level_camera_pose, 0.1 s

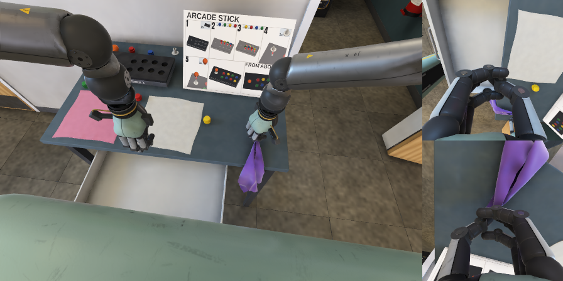R 173 639 394, 0 100 9, -93 4 -37, 0, tips 0 -7 143, 23 -14 125, 0 10 146, -23 -14 125. L -194 504 286, 0 100 -1, 15 1 99, 0, tips 0 0 143, 23 14 124, 0 -12 147, -23 14 124. Base. Head 8 60. Camera 1476, 0 87 50, 100 0 0
R543660348500600509407504463000t500500500i500500500m500500500r500500500 L451626322500600499515501599000t500500500i500500500m500500500r500500500 B500500500 E500500

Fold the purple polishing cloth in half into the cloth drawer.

R544660354501599513407506463000t500505498i500500499m500493497r500499500 Lt500494497m500510496 E500499
